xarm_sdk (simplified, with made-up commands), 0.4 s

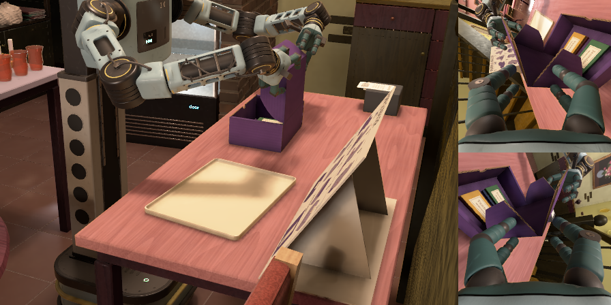R 550 -106 996, 3 91 -41, 40 36 84, 55, tips 19 -36 131, 19 35 131, -19 35 131, -19 -36 131. L 546 105 995, 6 -91 -41, -41 35 -84, 54, tips 19 35 131, 19 -35 131, -19 -35 131, -19 35 131. Base. Camera 923 -1469 1366, -33 86 -39, 93 37 3
right.set_servo_cartesian([550.0, -106.5, 995.7, 115.9, -20.6, 168.2])
right.set_gripper_position(416)
right.move_thumb(18.6, -35.6, 131.1)
right.move_index(18.6, 35.2, 131.3)
right.move_middle(-18.6, 35.2, 130.9)
right.move_ring(-18.6, -36.1, 131.3)
left.set_servo_cartesian([546.2, 104.9, 995.2, -115.9, -20.8, -166.3])
left.set_gripper_position(410)
left.move_thumb(18.5, 34.7, 131.3)
left.move_index(18.6, -35.4, 131.3)
left.move_middle(-18.6, -35.2, 131.0)
left.move_ring(-18.6, 35.4, 131.1)
base.move(0.0, 0.0, 0.0)

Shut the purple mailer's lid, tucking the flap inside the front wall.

right.set_servo_cartesian([531.5, -105.6, 983.2, 113.8, -12.0, 168.8])
right.set_gripper_position(414)
right.move_thumb(19.4, -34.8, 131.1)
right.move_index(18.6, 35.3, 131.1)
right.move_middle(-18.6, 35.5, 130.9)
right.move_ring(-18.6, -35.7, 131.3)
left.set_servo_cartesian([527.5, 103.2, 982.7, -113.8, -11.8, -166.8])
left.set_gripper_position(419)
left.move_thumb(18.9, 34.9, 131.6)
left.move_index(18.6, -36.1, 131.3)
left.move_middle(-18.6, -35.6, 131.0)
left.move_ring(-18.6, 35.8, 131.1)
